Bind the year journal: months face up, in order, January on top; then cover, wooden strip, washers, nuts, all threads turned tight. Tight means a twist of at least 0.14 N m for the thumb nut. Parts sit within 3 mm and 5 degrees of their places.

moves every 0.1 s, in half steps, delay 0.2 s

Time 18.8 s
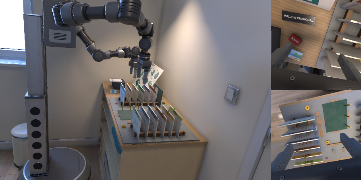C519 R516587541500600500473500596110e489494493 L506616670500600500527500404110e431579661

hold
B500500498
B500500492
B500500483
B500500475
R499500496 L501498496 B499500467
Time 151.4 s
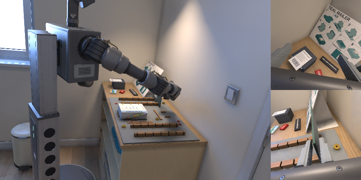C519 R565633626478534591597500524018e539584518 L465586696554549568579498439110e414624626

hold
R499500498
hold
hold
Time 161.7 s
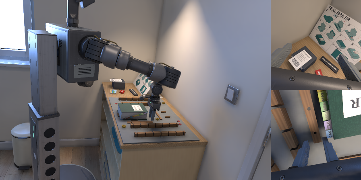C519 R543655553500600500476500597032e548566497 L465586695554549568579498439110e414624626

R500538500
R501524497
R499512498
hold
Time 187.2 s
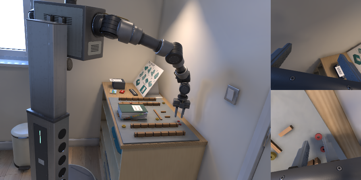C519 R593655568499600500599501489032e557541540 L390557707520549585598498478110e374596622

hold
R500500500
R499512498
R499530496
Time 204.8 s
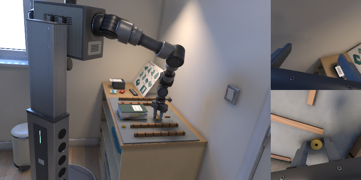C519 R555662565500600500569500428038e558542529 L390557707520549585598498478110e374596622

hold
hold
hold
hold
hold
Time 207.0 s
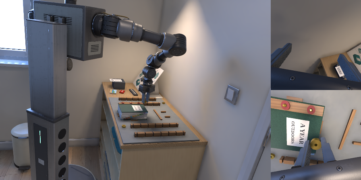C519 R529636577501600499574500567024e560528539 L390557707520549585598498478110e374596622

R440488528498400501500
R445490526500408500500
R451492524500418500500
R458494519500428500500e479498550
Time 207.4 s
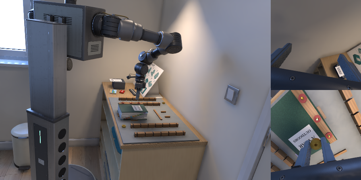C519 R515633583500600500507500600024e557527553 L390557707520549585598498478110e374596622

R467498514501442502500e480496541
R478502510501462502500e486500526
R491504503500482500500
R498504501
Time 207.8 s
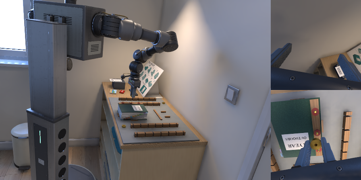C519 R507632587500600500459500591024e552527563 L390557707520549585598498478110e374596622

hold
hold
hold
R498520501
R498540501
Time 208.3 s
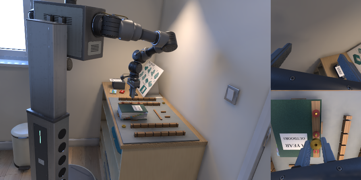C519 R507633587500600500455500589024e552527565 L390557707520549585598498478110e374596622

R500542500
R502530499
R500520500
R500514500
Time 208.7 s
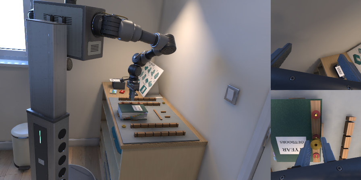C519 R507639587500600500455500589024e551532565 L390557707520549585598498478110e374596622

R498510501
R500508500500508500500
R500504500500548500500
R500502500500592500500
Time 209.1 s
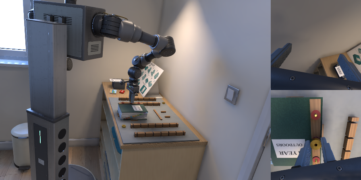C519 R507643587500600500455500589024e550535565 L390557707520549585598498478110e374596622

R500502500500614500500
R500502500500618500500e502512489
R500502500500618500500
R500502500500618500500
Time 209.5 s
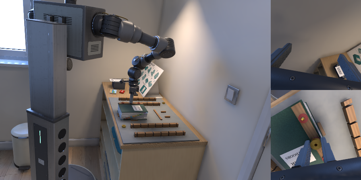C519 R507643587500600500510500600024e550537563 L390557707520549585598498478110e374596622

R500502500500620500500
R500502500500618500500e501510491
R502502499500618500500
R502502499500618500500
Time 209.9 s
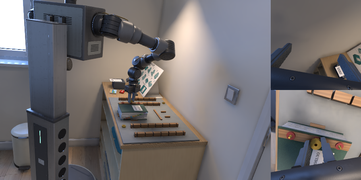C519 R507643587500600500582500557024e551540560 L390557707520549585598498478110e374596622

R502502499500620500500
R502502499500620500500e501510491
R502502499500620500500
R502502499500620500500
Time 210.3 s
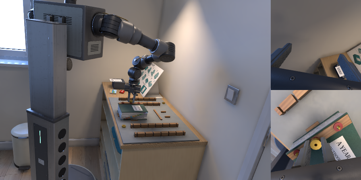C519 R507643587500600500596500474024e551543558 L390557707520549585598498478110e374596622

R502502499500620500500
R502502499500620500500
R502502499500620500500e496510495
R502502499500618500500
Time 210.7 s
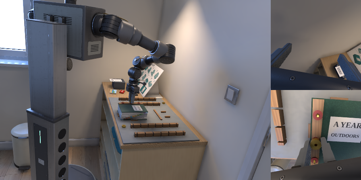C519 R507643587500600500541500409024e551545556 L390557707520549585598498478110e374596622

R502502499500618500500
R502502499500620500500
R502502499500620500500e498510494
R500502500500618500500
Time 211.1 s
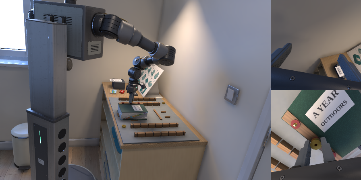C519 R507644587500600500457500410024e551548554 L390557707520549585598498478110e374596622

R500502500500618500500
R500502500500620500500
R500502500500620500500
R500502500500612500500e498508494
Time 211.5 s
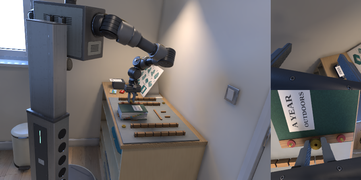C519 R507644587500600500403500476024e550550552 L390557707520549585598498478110e374596622

R500502500500570500500
hold
hold
hold
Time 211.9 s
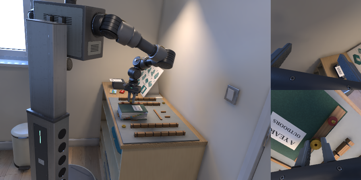C519 R507644587500600500412500547024e550552551 L390557707520549585598498478110e374596622

R500502500500492500510
R500502500500478500509
R500502500500442500500
R502502499500404500500
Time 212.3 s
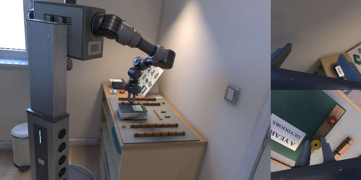C519 R507644587500600500412500547024e550552551 L390557707520549585598498478110e374596622

R500500500500388500500e503486509
R500500500500384500500
R501498502500384500500
R500498500500384500500
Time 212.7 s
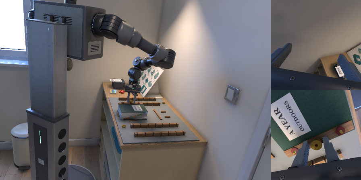C519 R507644587500600500401500489033e550551552 L390557707520549585598498478110e374596622

R500500500500386500500e501488510
R500500500500384500500
R500500500500384500500
R500500500500384500500
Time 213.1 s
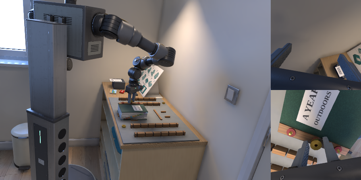C519 R507644587500600500444500417033e551548554 L390557707520549585598498478110e374596622

R499500498500384500500e500488511
R500500500500386500500
R500498500500386500500
R500500500500386500500e501486510
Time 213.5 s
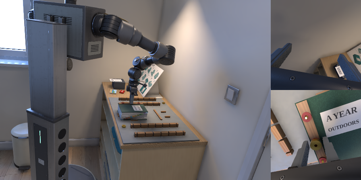C519 R507644587500600500526500404033e551546556 L390557707520549585598498478110e374596622

R500500500500384500500
R500500500500384500500
R497500499500386500500
R500498500501384502500e501484510
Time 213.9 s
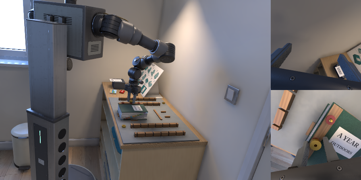C519 R507644587500600500590500457033e551543558 L390557707520549585598498478110e374596622

R500500500500386500500
R500500500500384500500
R500500500500384500500
R500500500501384502500e500482511
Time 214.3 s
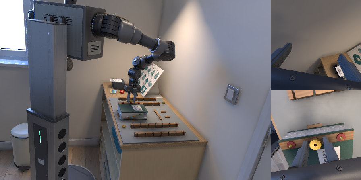C519 R507644587500600500592500539033e551541560 L390557707520549585598498478110e374596622

R498498501500384500500
R500498500500384500500
R500500500500384500500
R500500500500394500500
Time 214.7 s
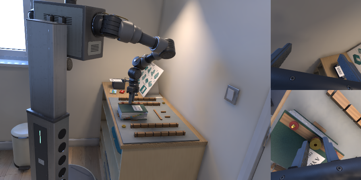C519 R507644587500600500530500595033e550538563 L390557707520549585598498478110e374596622

R500500500500434500500
R500500500500474500500
hold
hold
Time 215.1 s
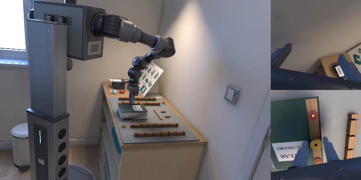C519 R507644587500600500460500592033e550536565 L390557707520549585598498478110e374596622

R500500500500504500467
R497500499500516500500
R497500499500554500500
R500500500500594500500e501506496
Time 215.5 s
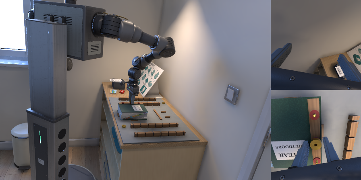C519 R507644587500600500459500591033e550536565 L390557707520549585598498478110e374596622

R500500500500614500500
R500500500500618500500
R500500500500620500500
R500500500500618500500
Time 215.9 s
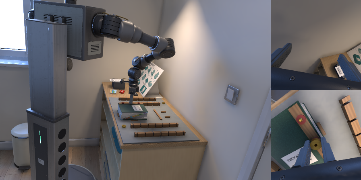C519 R507644587500600500517500599024e550538564 L390557707520549585598498478110e374596622

R500500500500618500500e502510489
R500500500500620500500
R500500500500618500500
R500500500500616500500
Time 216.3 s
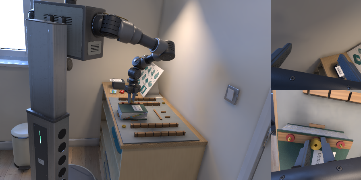C519 R507644587500600500587500549024e551541560 L390557707520549585598498478110e374596622

R500500500500618500500e501508491
R500500500500618500500
R500500500500620500500
R500500500500618500500
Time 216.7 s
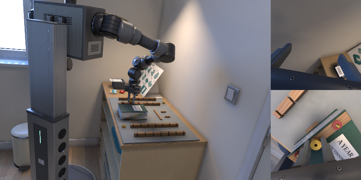C519 R507644587500600500594500465024e551543558 L390557707520549585598498478110e374596622

R500500500500620500500e498510494
R500500500500618500500
R500500500500618500500
R500500500500618500500
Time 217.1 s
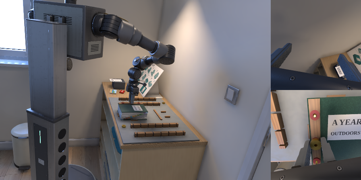C519 R507644587500600500532500405024e551546556 L390557707520549585598498478110e374596622

R500500500500618500500e498508494
R500500500500616500500
R500500500500618500500
R500500500500620500500
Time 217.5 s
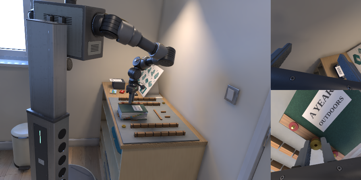C519 R507644587500600500448500415024e551548554 L390557707520549585598498478110e374596622

R500500500500620500500e499508496
R500500500500618500500
R500500500500618500500
R500500500500610500500
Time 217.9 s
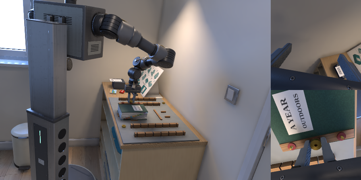C519 R507644587500600500401500486024e550551552 L390557707520549585598498478110e374596622

R500500500500568500500
R500500500500526500500
hold
hold
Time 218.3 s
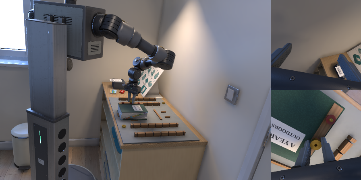C519 R507644587500600500417500556024e550553551 L390557707520549585598498478110e374596622

R500500500500492500510
R500500500500476500509
R500500500500440500500e503490508
R500498500500404500500
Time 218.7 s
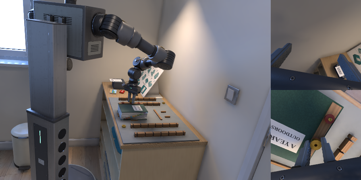C519 R507644587500600500417500556024e550553551 L390557707520549585598498478110e374596622

R500498500500386500500
R499500498500384500500
R500500500500384500500e501486510
R500500500500382500500
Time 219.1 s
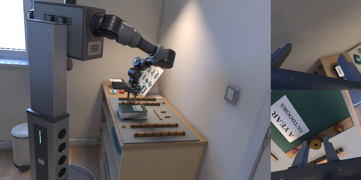C519 R507644587500600500400500497033e550551552 L390557707520549585598498478110e374596622

R500500500500382500500
R500500500500382500500
R498500501500384500500e502486512
R499500498500382500500
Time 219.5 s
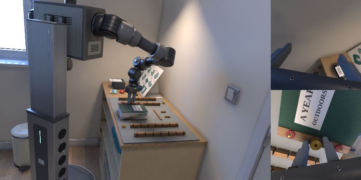C519 R507644587500600500438500422033e551549553 L390557707520549585598498478110e374596622

R500498500500382500500
R500500500500384500500
R500500500502384499500e501486510
R500500500502382499500
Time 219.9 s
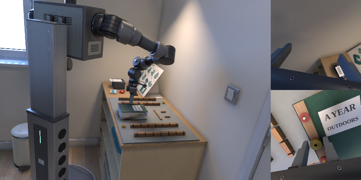C519 R506644587500600500520500402033e551546556 L390557707520549585598498478110e374596622

R500500500500382500500
R500498500500384500500
R500498500500382500500
R500500500500382500500e499482515
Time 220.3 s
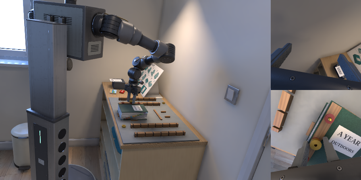C519 R507644587500600500588500452033e551544558 L390557707520549585598498478110e374596622

R500500500500382500500
R500500500500382500500
R497500499500384500500
R499500498500384500500
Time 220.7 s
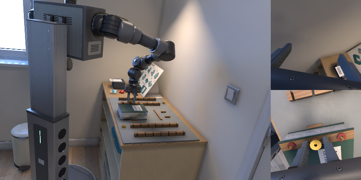C519 R507644587500600500593500537033e551541560 L390557707520549585598498478110e374596622

R500500500500384500500e497484516
R500500500500382500500
R500498500500380500500
R500498500500390500500
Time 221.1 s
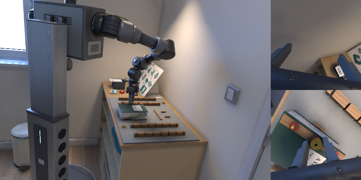C519 R507644587500600500533500595033e550538563 L390557707520549585598498478110e374596622

R500500500500432500500
R500500500500476500500
hold
hold
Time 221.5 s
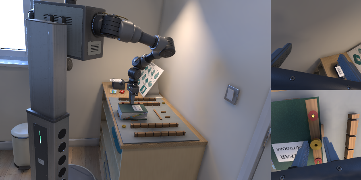C519 R507644587500600500461500592033e550536565 L390557707520549585598498478110e374596622

R500500500500504500467
R500500500500514500500
R500500500500554500500
R500500500500594500500e501506496
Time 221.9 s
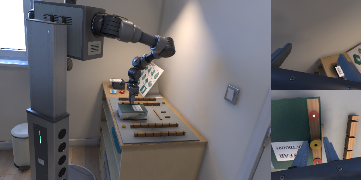C519 R507644587500600500461500592027e550536565 L390557707520549585598498478110e374596622

R500500500500616500500
R500500500500620500500
R500500500500618500500
R500500500500616500500
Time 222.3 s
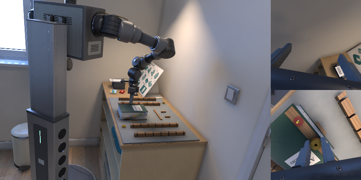C519 R507644587500600500529500596024e550537563 L390557707520549585598498478110e374596622

R500500500500618500500
R500500500500620500500e501510491
R500500500500618500500
R500500500500618500500
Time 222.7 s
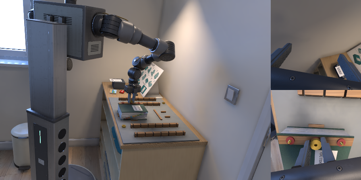C519 R507644587500600500592500539024e551541560 L390557707520549585598498478110e374596622

R500500500500618500500
R500500500500618500500e499510492
R500500500500620500500
R500500500500620500500
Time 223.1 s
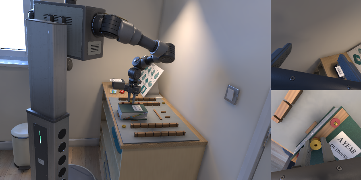C519 R507644587500600500589500455024e551544558 L390557707520549585598498478110e374596622

R500500500500618500500
R500500500500618500500e500508494
R500500500500618500500
R500500500500618500500
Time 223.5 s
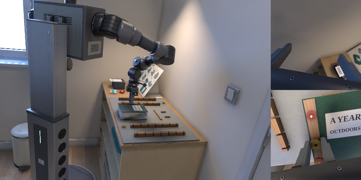C519 R507644587500600500532500405024e551546555 L390557707520549585598498478110e374596622

R500500500500618500500
R500500500500618500500e498508494
R500500500500618500500
R500500500500618500500
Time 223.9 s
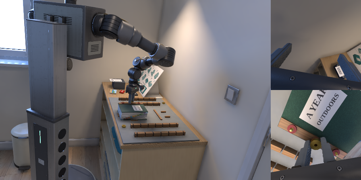C519 R507644587500600500448500415024e550549553 L390557707520549585598498478110e374596622

R500500500500618500500
R500500500500616500500e499508496
R500500500500618500500
R500500500500612500500
